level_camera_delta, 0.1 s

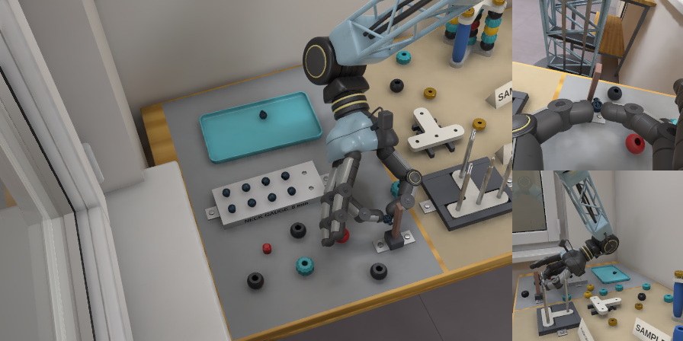R 142 879 587, 24 46 -85, -92 -16 -35, 7, tips 0 -17 158, 30 101 174, 0 14 161, -30 95 177. Base. Camera 1715, -6 78 62, 100 8 0

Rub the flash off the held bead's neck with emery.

R500473500500500500493t500510494i500500500m500484490r500500499 B500500500
